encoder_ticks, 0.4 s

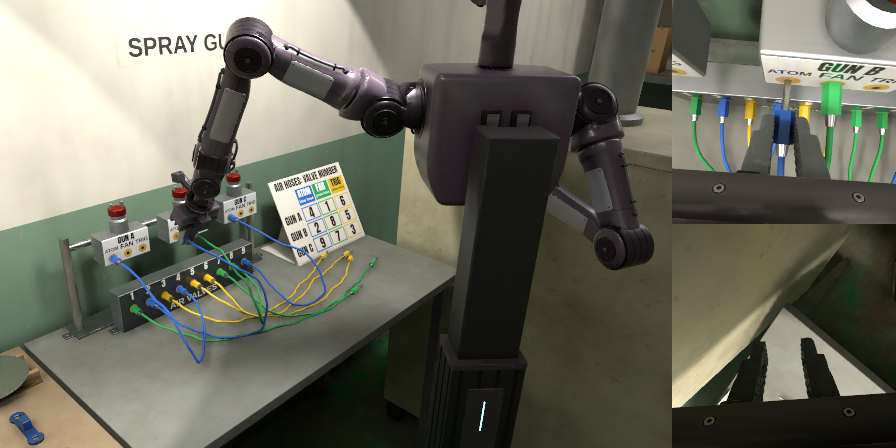R joints -35 12 -10 138 2 -74 110, 354 -172 215, 45 6 -89, -89 12 -44, 28. L joints 20 119 -88 103 0 -5 132, 230 690 228, 36 35 -87, 71 -71 0, 16. Torso joints 904. Base. Camera -1105 417 846, 91 -8 -40, -7 -100 3
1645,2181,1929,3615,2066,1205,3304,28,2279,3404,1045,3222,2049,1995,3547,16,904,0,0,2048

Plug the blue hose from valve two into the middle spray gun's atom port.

1649,2187,1924,3614,2069,1204,3307,28,2280,3378,1074,3178,2017,2013,3552,0,904,0,0,2048
